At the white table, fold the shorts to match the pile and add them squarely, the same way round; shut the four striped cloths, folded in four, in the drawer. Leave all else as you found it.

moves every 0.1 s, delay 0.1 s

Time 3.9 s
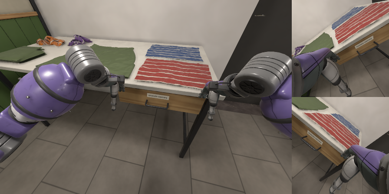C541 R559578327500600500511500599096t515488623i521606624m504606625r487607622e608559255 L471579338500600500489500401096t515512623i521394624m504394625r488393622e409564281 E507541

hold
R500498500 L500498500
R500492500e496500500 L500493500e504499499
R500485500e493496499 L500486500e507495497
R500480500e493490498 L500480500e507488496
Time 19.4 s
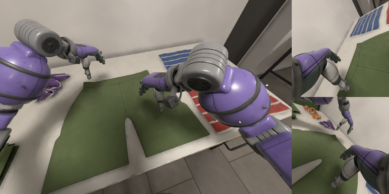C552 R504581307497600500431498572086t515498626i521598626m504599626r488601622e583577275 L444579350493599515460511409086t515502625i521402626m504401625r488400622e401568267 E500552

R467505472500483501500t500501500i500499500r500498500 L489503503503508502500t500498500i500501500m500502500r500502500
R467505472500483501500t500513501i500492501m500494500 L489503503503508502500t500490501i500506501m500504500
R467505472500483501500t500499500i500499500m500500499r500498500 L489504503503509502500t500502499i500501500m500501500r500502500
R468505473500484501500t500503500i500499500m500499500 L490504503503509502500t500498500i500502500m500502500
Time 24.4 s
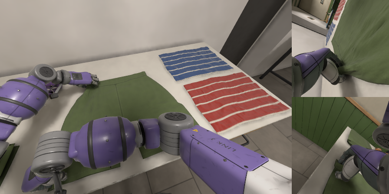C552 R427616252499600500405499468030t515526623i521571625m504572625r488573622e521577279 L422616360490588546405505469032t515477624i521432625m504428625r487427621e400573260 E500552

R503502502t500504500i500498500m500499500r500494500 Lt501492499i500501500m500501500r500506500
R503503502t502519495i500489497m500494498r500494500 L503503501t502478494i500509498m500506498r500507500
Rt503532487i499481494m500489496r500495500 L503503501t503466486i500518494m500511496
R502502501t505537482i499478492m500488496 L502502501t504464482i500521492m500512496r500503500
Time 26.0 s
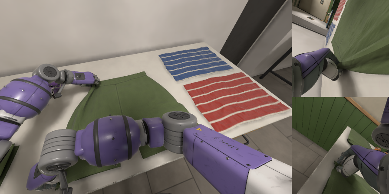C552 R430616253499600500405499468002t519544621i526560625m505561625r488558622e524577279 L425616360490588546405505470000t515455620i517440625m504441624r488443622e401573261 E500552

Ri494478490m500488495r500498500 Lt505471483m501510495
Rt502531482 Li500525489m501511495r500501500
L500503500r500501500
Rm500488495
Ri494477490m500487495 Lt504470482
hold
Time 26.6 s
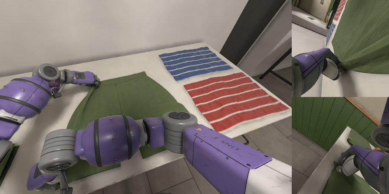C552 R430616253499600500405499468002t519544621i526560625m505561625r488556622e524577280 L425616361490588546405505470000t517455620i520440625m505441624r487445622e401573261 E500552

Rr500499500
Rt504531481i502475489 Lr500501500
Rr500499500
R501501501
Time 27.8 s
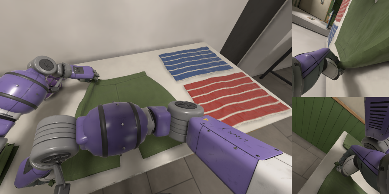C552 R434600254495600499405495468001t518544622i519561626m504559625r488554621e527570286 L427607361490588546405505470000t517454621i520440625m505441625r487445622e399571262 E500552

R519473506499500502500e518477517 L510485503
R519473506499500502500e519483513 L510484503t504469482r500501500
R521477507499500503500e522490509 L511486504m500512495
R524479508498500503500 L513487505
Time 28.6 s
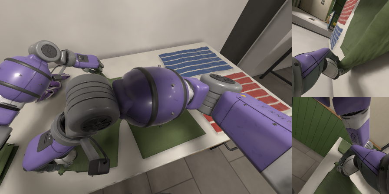C552 R452579260487599496406486469001t518544622i519561626m504559625r488554621e547558297 L437595364490588546405505470000t518455621i522440626m504441625r487447621e402568268 E500552

R528485509499500503500 L515491505
R530488510t503532480m500487494 L516492505t502468480i496528487r500501500
R530491510499500502500 L516495505500500501500
R531493510499500503500 L516495506499500502500r500501500
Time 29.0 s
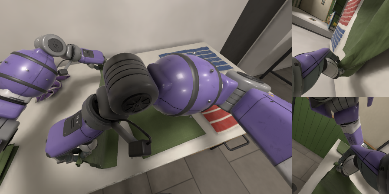C552 R465572264483598494407482469001t519544622i521561626m504559625r488554621e561556296 L443591367490588546405505470000t519454622i523440626m504442625r487447622e405567272 E500552

R532494510t502533480 L517496506499499502500
R532494511499499502500 L517496505500499502500
R532494511499500502500 L518497505500500502500
R531495510499500502500 L517497506499500502500
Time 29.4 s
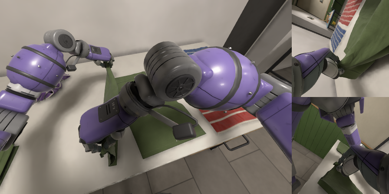C552 R478569269479597493408478469001t519544622i522561626m503559625r488554621e578556291 L451589369487588545405502469000t518454622i522440626m504442625r487448622e409566276 E500552

R531499510499500502500 L517499506
R532503510499500502500 L517501505500499501500
R531505510499500502500r500499500 L516502505500499501500
R531506510499500503500 L516502505500500501500
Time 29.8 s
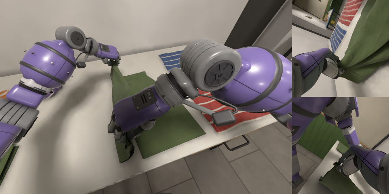C552 R492569273475597492408474470001t519545622i522561626m503559625r488554621e594556282 L458588371484588544405499468000t518454622i522440626m504442625r487448622e414566281 E500552

R532506511499500503500e531496471 L517503506500500502500
R532506511499500502500e527493473 L518503506
R530508510499500502500 L516504505499499501500
R529512510499500502500 L515506505499499501500
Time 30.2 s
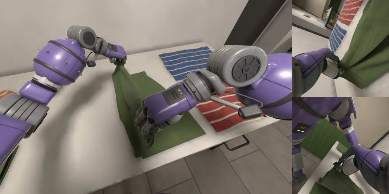C552 R506571278471595491410470470000t519545622i522561626m503559625r488553622e607554270 L465589374483588544405497468000t518454622i522440626m504442625r487448622e420565284 E500552

R529515510499500502500 L515508505
R528516509499500502500 L515508505500500501500
R528517509499500502500 L515509505500500502500
R527517509499500502500 L514509504
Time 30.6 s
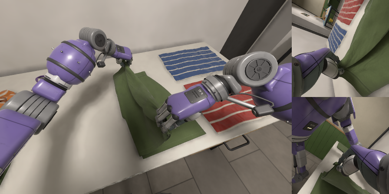C552 R518577282468594489411466471000t519545622i522562626m503559625r488553622e615553258 L472593376481588543406495467000t518454622i522440626m504442625r487448622e425565287 E500552

R522513507500500502500 L511508503500500501500
R516509505500499501500 L508505503
R508505503 L504502502
R502502501500500500500
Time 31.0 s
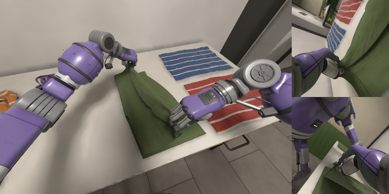C552 R528583285465593489412463471000t519545622i522562626m503559625r488553622e618552251 L477596378479588543406494467000t518454622i522440626m504442625r487448622e430566288 E500552

L500500500
hold
hold
hold
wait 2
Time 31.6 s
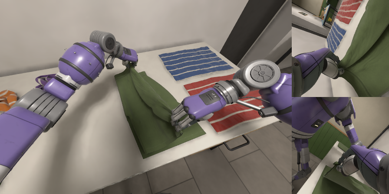C552 R528583285465593489412463471000t519545622i522562626m503559625r488553622e618552251 L477596378479588543406494467000t518454622i522440626m504442625r487448622e430566288 E500552

R504504501 L501502501500500501500
R508509502 L503505501
R512514503 L506508502499499501500
R515518504 L507510502499499501500
R517519505 L507510502500500502500
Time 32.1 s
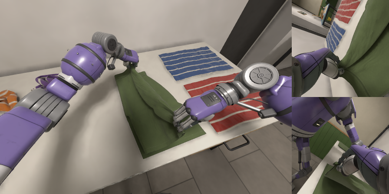C552 R531587286465593488412463470000t519545622i522562626m503559625r488553622e619552249 L478598378478588542406493467000t518454622i522440626m504442625r487448622e432566289 E500552

R517520505 L507511502500500502500
R516521504e501499496 L508511502
R514521503 L506511502500499501500
R512522503500500500500 L505512501
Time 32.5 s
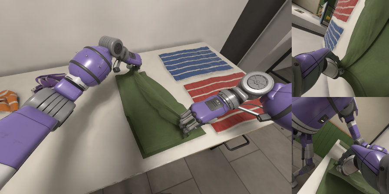C552 R538596288464593488412463471000t519545622i522562626m503559625r488553622e620553247 L481603379476588542406490466000t518454622i522440626m504442625r487448622e435567289 E500552

R510524502 L505513501499500502500
R509524502 L505512501499500502500
R509524502 L505511501
R507519502 L503509501500500501500
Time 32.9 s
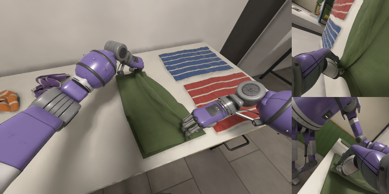C552 R543606289464593488412462471000t519545622i522562626m503559625r488553622e619555246 L484608380474588541407488466000t518454622i522440626m504442625r487448622e439567290 E500552

R505514501 L502507501500500501500
R503507500
hold
hold
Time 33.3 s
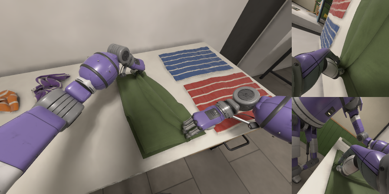C552 R545612290464593488412462470000t519545622i522562626m503559625r488553622e618558246 L485611380473587541407487466000t518454622i522440626m504442625r487448622e440568290 E500552

hold
R500500500500500499500t501527486i498476490m502489495 L500500500500500499500t502471482i497526488m501512494
R500500501501500497500t500524488i498478491m501490495 L501500500500500498500t499485493i498517494m500507497r500497500
R501500501501500496500t499517492i499482493m501492496r500501500 L501500500501501497500t497504501i498506498m500501499r500494500
R502499500501500495500t498501499i502491497m500497498r500504500 L501500501502501496500t497511503i499502499m500499500r500493500
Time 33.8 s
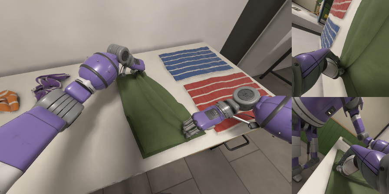C552 R545612290466594489411465470001t518545622i519562626m504559626r488553622e618557246 L485611380474588541407488466000t518455622i522439626m504442626r487448622e440568290 E500552

R502500500502500495500t497489502i502498499m501502500r500508500 L501500501502501495500t496514503i499500499m500497500r500493500
R501500501502501495500t497490502m500501500r500505500 L501500501501501495500i500500499m500498500r500497500
R501500501502500494500t497487501i500504500m500506500r500507500 L501501501501501496500t498511500i500495500m500495500r500495500
R502500501502500494500t499493500i500503500m500502500r500503500 L502501500502501496500t500502500i500498500m500499500r500498500
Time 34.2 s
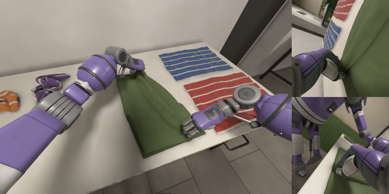C552 R546612290473596491409472470009t516536624i521560625m504560625r488560622e619556246 L486611381481588543406495467013t515468625i521440625m504439626r487439622e439570289 E500552

R502500500502500494500t500494500i500506500m500506500r500506500 L501500500502501496500t501503499i500494500m500495500r500494500
R502500500502500494500t501499500i500503500m500502500r500503500 L502500501501501495500t501499500i500498500m500497500r500497500
R506501502502500493500t500497500i500505500m500505500r500505500 L507500502501502495500t500503500i500495500m500495500r500495500
R512501504503500492500t500498500i500502500m500502500r500503500 L512501504502502495500t500502500i500498500m500498500r500498500
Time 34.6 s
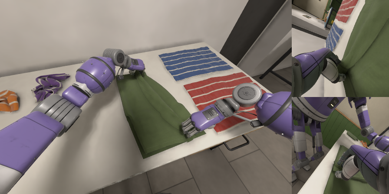C552 R548613291482598494407482469023t515528624i521566625m504566625r488566622e619555247 L487611381487588545405502469022t515472624i521435625m504435625r487434622e438571288 E500552

R515500505503500491500t500496500i500503500m500504500r500504500 L514500505502501494500t500504500i500496500m500496500r500496500
R516500505503500490500i500502500 L515500504502501494500t500501500i500499500m500498500r500498500
R517501506502500492500i500502500 L516500505502501496500t500502500i500498500m500498500r500498500
R518501506502500496500 L516500506501501498500m500499500
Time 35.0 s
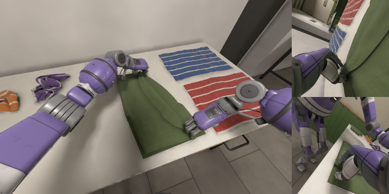C552 R554613293496600499405496469030t515524624i521569625m504570625r488570622e620552247 L493611383496588548405511471030t515476625i521431625m504431626r487430622e442571288 E500552

R518500506501500498500 L518499506
R518500506 L519499506
R518500506 L518501505
R518499506t500498500i500502500m500502500r500501500e503493498 L518500505t501501500i500498500m500498500r500498500
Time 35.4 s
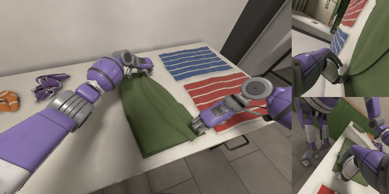C552 R562613296500600500405500468031t515524624i521570625m504570625r488571622e621551246 L500611385498587548405513472032t514477625i521430625m504430626r487430622e449569290 E500552

R514495504e503492499 L514496504t501502500
R510490503t500497500i500503500m500503500r500503500 L510491503i500498500r500498500
R508485502t500497500 L506488502t500503500i500498500m500498500r500498500
R506483502t500497500i500503500m500502500r500503500 L504487501i500498500r500498500
